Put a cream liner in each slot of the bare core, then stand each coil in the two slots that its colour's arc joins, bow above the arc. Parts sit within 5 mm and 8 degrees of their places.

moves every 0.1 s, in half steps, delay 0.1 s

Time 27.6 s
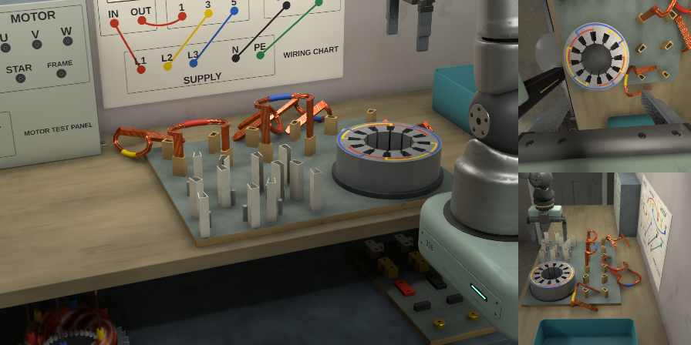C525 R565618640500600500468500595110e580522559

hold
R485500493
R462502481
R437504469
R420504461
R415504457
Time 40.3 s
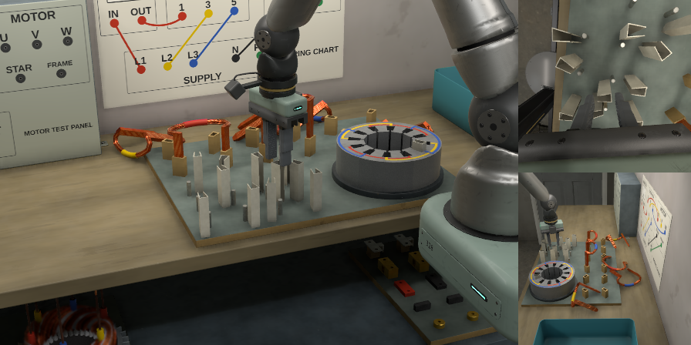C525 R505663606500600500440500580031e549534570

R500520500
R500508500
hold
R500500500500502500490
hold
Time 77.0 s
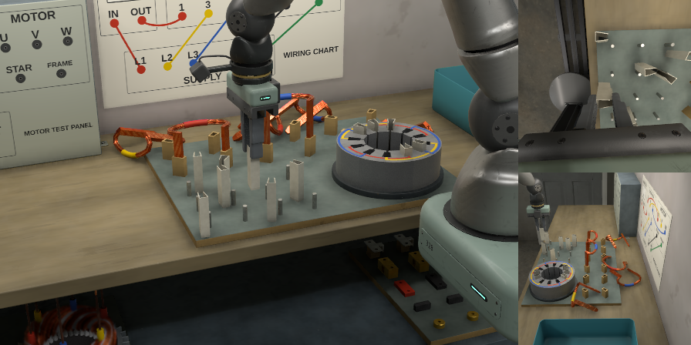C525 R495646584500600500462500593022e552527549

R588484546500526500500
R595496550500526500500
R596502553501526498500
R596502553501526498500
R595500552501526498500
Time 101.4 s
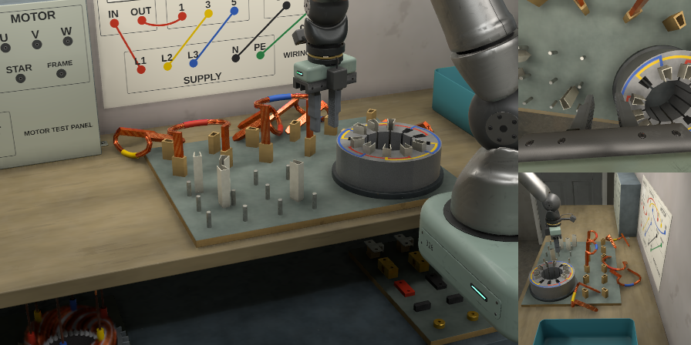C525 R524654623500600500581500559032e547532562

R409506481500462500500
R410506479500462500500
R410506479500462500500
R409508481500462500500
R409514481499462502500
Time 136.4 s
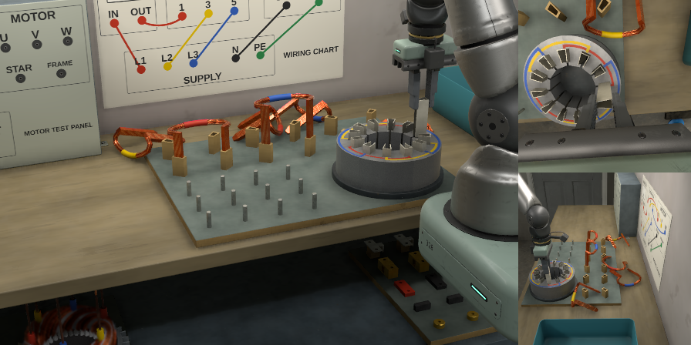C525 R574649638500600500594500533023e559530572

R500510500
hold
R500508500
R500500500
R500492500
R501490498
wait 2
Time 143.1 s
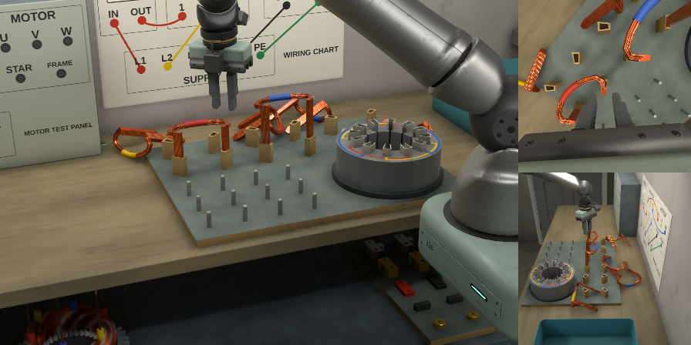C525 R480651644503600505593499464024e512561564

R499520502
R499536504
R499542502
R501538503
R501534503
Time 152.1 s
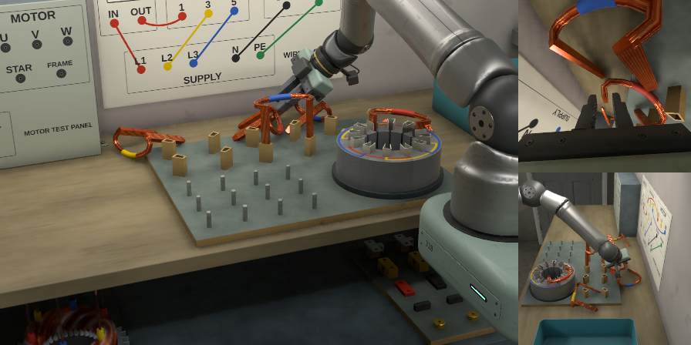C525 R505671701429569513527543414023e547580618

R478520503
R489512503500500500500
hold
hold
R500500500500500500477
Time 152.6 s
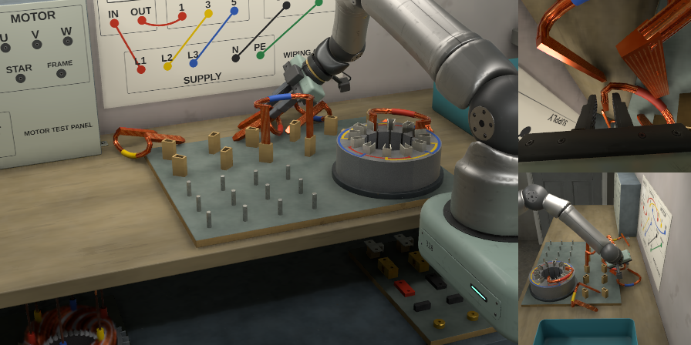C525 R501674702428568513526544414023e546584619

R500500500
hold
hold
R500494500
R503468505499506497500
R503434509496514492500
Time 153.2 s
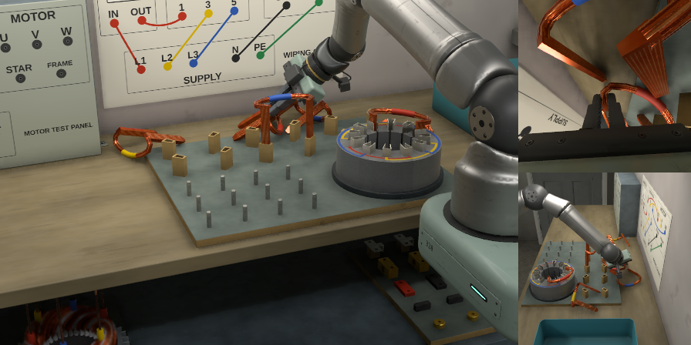C525 R501673702429569513526544414010e546584618

R504406508493522489500
R505394504492530485500
R506390502490532484500
R507390498490534484500e469444441
R520400485491534482500
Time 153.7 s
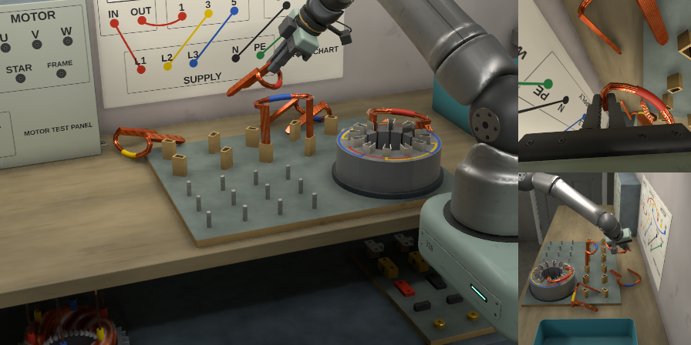C525 R503647703442578524509535407010e541567607

R531412462491534482500
R550444438490534484500
R563478417490532484500
R568496407490532484500
R571502405489534484500
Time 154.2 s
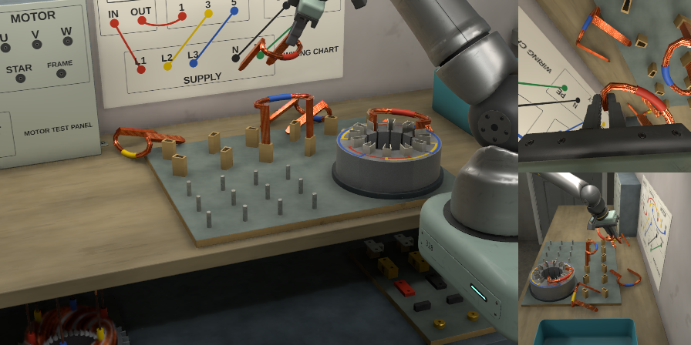C525 R515631688465588533483529406010e536550586

R571506405489534482500e484466419
R568508407489534482500e482474420
R563506409488534486500e486482428
R562506415485534487500e484490438
R555504423482532490500e484496453
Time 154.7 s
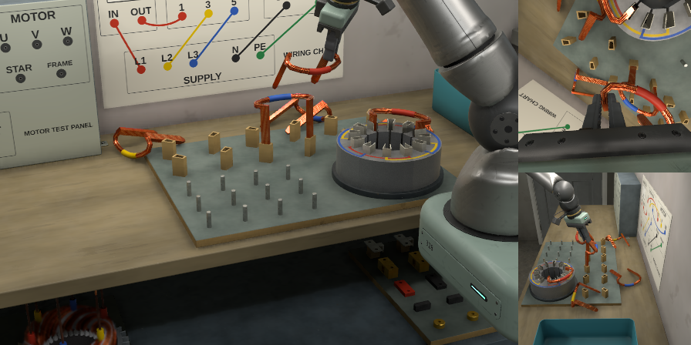C525 R534632663489594532458524413010e533541564

R545504433480534496500
R542506436480534498500
R542504436480534498500
R540502435480534496500
R539502437478534495500
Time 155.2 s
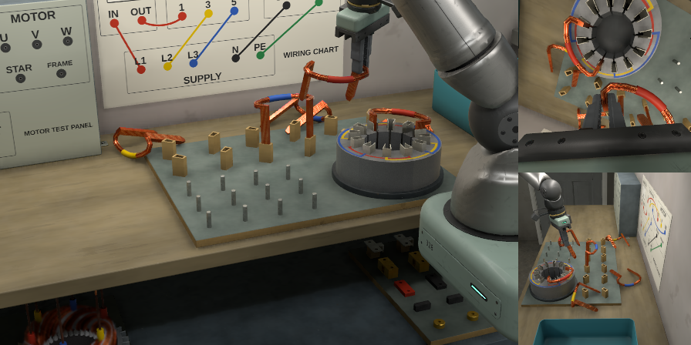C525 R546633645501599516432512427010e530540554

R539504437478534497500
R539502437480534498500
R540502435480532498500
R539502437480532498500
R539504439480534498500
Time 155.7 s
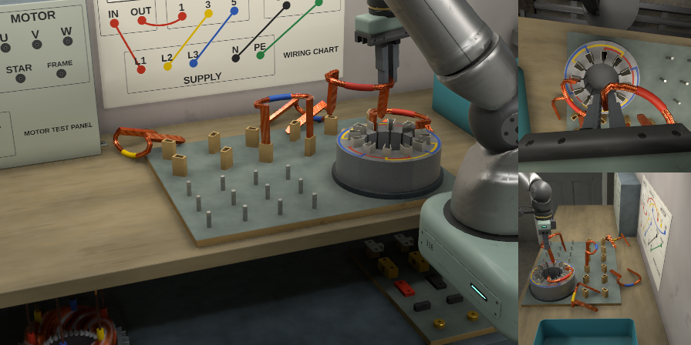C525 R557634627506600496413503451010e527541550

R534510440482534498500
R526518454484528497500
R517524474486522498500
R508518490
hold
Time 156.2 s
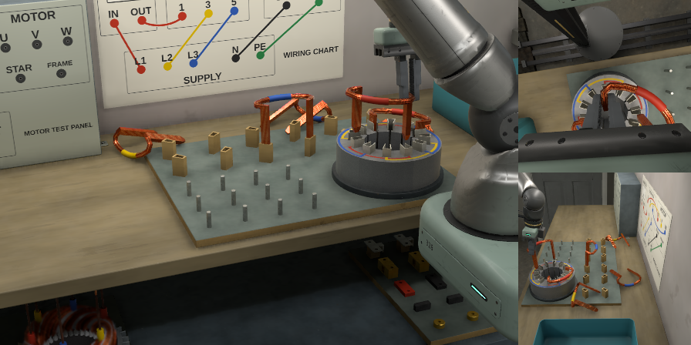C525 R564639616505598480403500475010e524544553

hold
hold
R501504498499502504500
R503510497498504508500
R504514499
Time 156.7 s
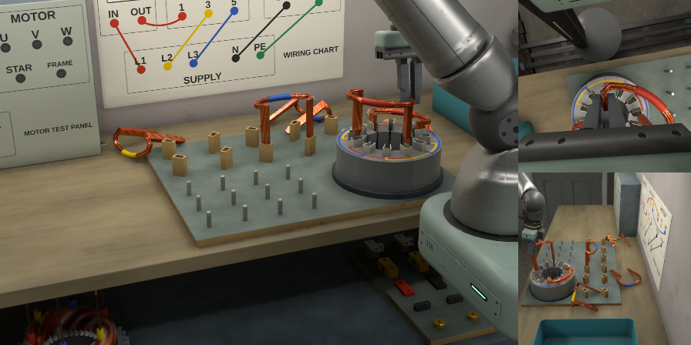C525 R564639615504598479403498476010e525544554

R502516501
R498518499500500500500
R496518501499500497500
R496522501497500495500
R494532504497500495500
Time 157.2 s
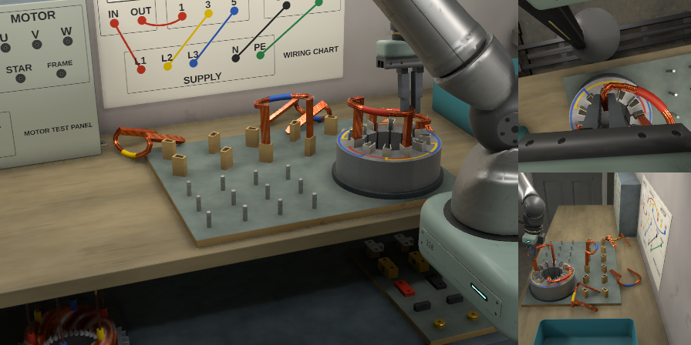C525 R565644615503598478403498477010e524545557

R496544505
R497554503502502501500
R496554505
R496550505
R496540505
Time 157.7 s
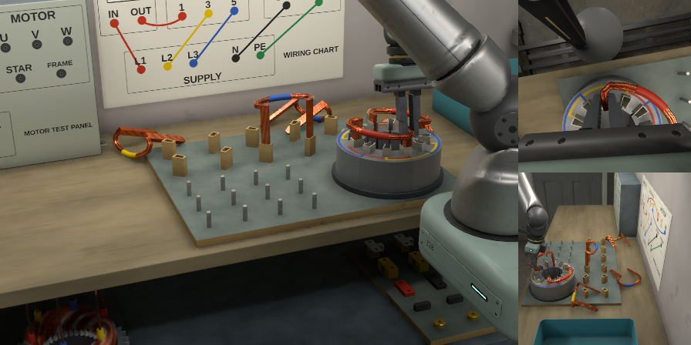C525 R565656615505597477403500476010e520551564

R494532504
R495520503
hold
hold
R494506504504502501500
hold
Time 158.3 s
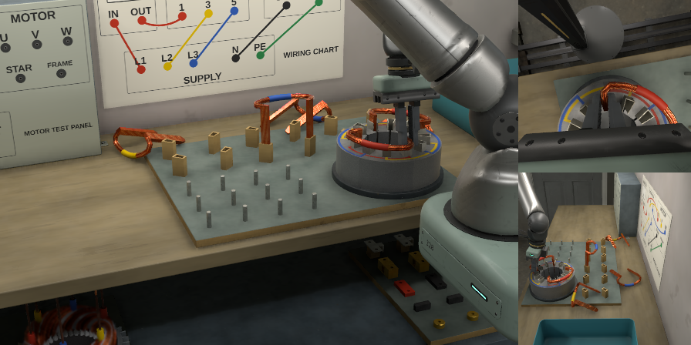C525 R565660615506597477403500476010e519553565

R494508504
R496510505
R496514505
hold
R494514504
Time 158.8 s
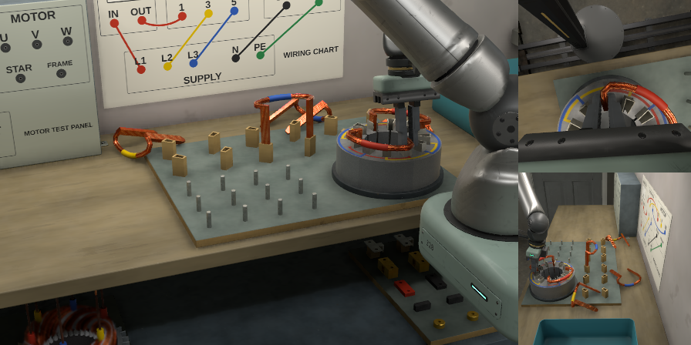C525 R565660615505597477403500476010e519553565

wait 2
R495516503504504499510
R495516503504504499509
R495514503502502501500
hold
R495502503
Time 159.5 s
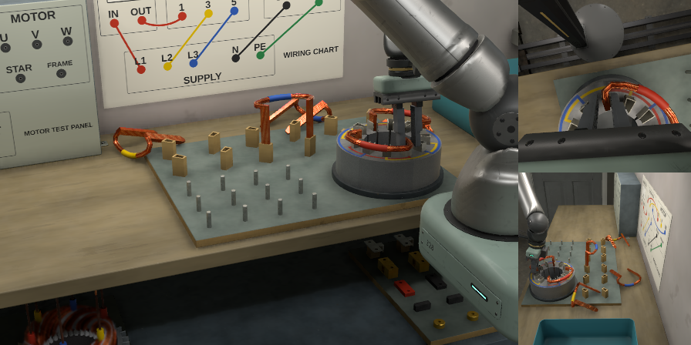C525 R565660615505597478403500477019e519553565

R494482504
R496468507504494499504
R502466513507480498500
R505472516509468497500
R506476521509464497500
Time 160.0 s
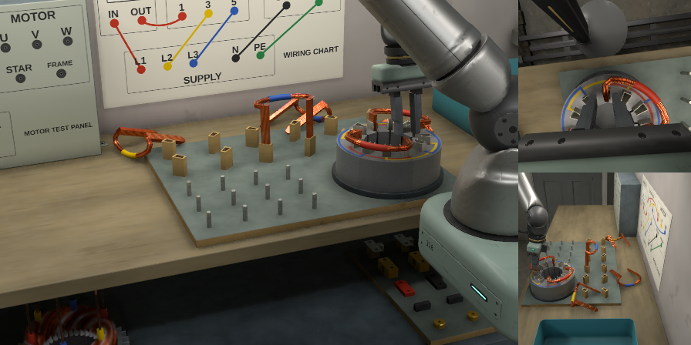C525 R564653618509598484407503464023e521549559

R506476521509464497500
R506478525511464497500
R506478525511464497500
R508480528512464496500
R507484532512462496500
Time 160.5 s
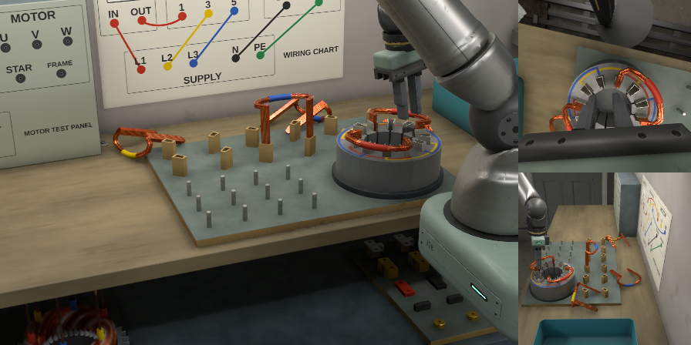C525 R566647625515599498425511435023e526543554

R507488532511462497500
R508492532511464497500
R508496534512464496500
R508500534512464496500
R508502534509464497500
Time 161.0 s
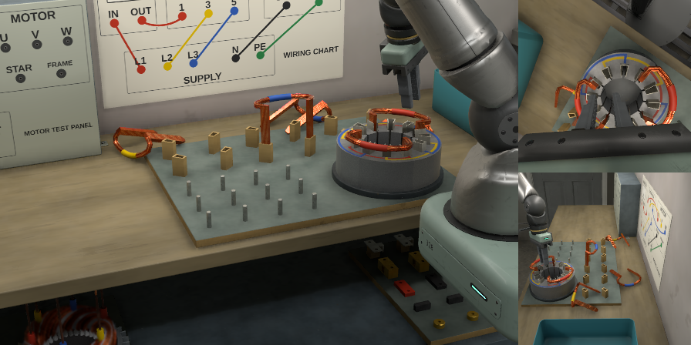C525 R568645633516598513450520416023e531539554

R508504534509464497500
R506506533511464497500
R507506532511464497500
R508504534511464497500
R506506533511464497500
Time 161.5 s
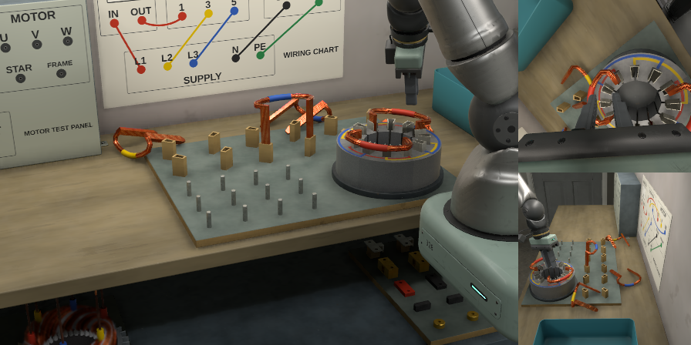C525 R570646642512595528482530406023e542533558

R505506531511462497500
R505506531510464501500
R503506528506466506500
R502504526505464510500
R500504525505462510500
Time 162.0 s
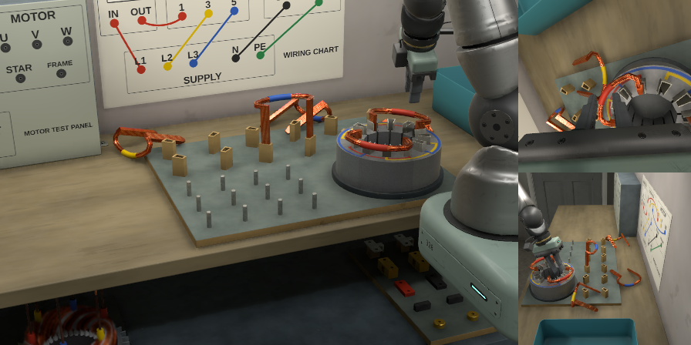C525 R571648650499593538513538408023e559528566

R501504528507462511500
R500504527507464511500
R502502526505464510500
R500504525504462512500
R500508525504462512500
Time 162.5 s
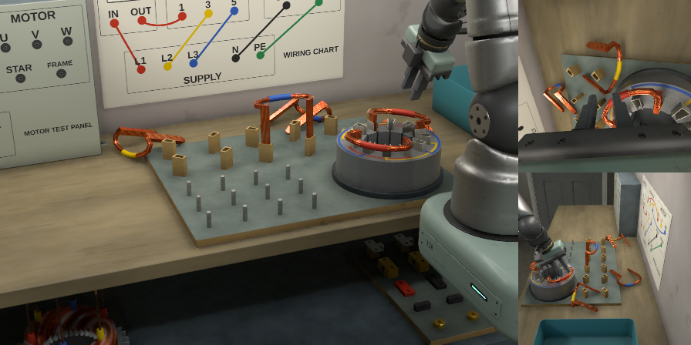C525 R571649658477589539540545420023e575528575

R501510523505462510500
R499512521505462510500
R498514518505462510500
R496516518505464510500
R493518515505464510500
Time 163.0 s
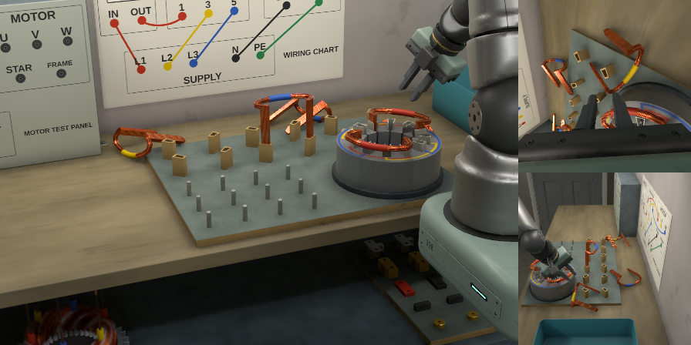C525 R571652664455584530560553440023e582534587

R492520512507462511500
R491522508507462511500
R490524505505464510500
R489524503505464510500
R490522499503466509500
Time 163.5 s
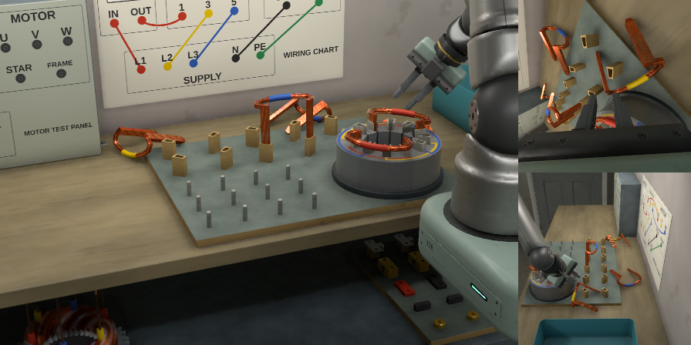C525 R568658666439578516571562467023e586542600

R492518498504472508500
R494514498503482505500
R496506499501492503500
hold
R500500500
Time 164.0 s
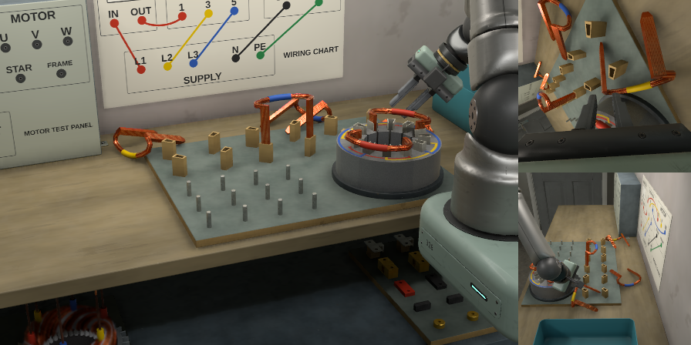C525 R567662666433574506572567482023e589549607

hold
R496508501
R482520503
R472530503499500502500
R472530503
R476526503
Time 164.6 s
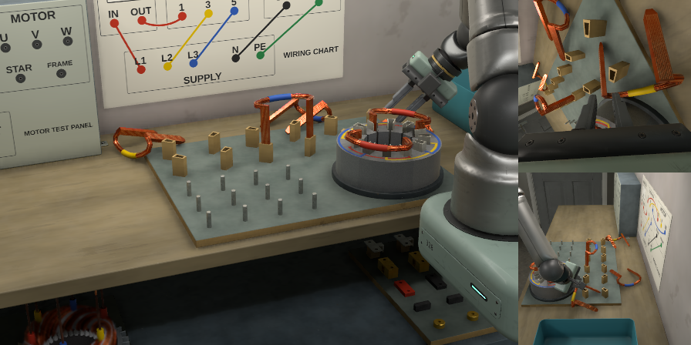C525 R563665666433574506572567482023e588551609

R479524501
R483518501
R492508499
hold
R500500500500502500477
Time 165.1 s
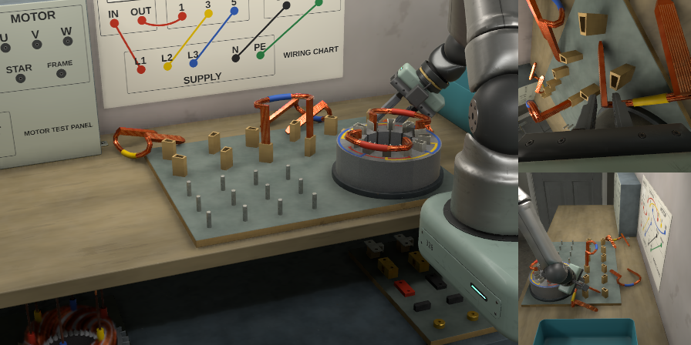C525 R558671667433574506572567482023e586554612

hold
hold
hold
R500498500
R491474501
R482442505498500499500
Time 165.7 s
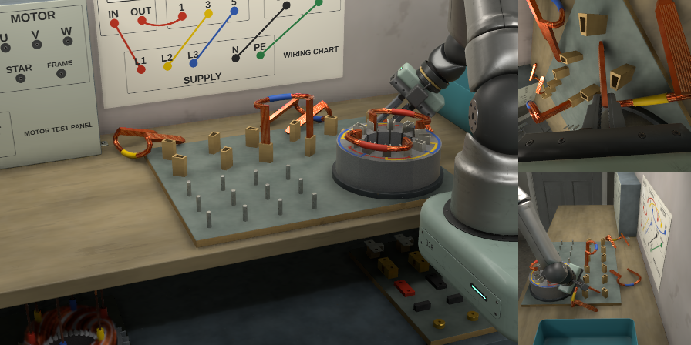C525 R558671667433574506572567481010e586554611

R480416502493496496500
R485402499485492493500
R493394496478488491500
R499394489472484489500
R500404468471484486500
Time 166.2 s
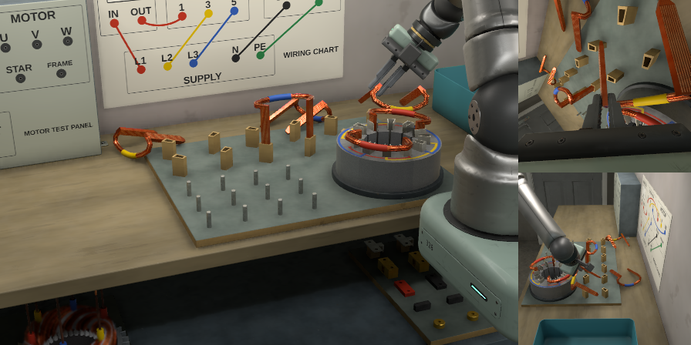C525 R555645666437577492577560477010e580543601

R500418441469484486500
R497444413469484486500
R496470398468484488500
R496484396469484486500
R498488403470482484500
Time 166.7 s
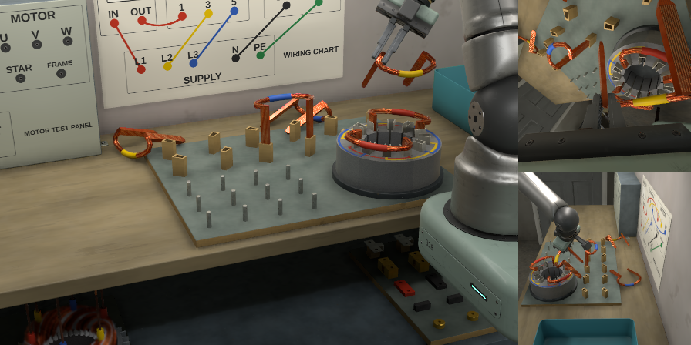C525 R554630649449578464586544474010e576538593

R500490411470482482500
R499492420471484480500
R500492424471484478500
R501496425473484479500
R500510435475484481500
